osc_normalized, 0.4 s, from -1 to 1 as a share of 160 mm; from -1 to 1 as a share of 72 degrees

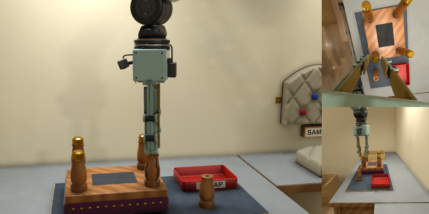R 728 -396 991, -1 0 -100, -28 -96 0, 46. Base. Camera 896 626 1268, -18 -97 -18, -98 18 1

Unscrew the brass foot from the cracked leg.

[0.001, -0.001, -0.009, 0.000, -0.004, -0.001, 0.93, 0.000, 0.000, 0.000]
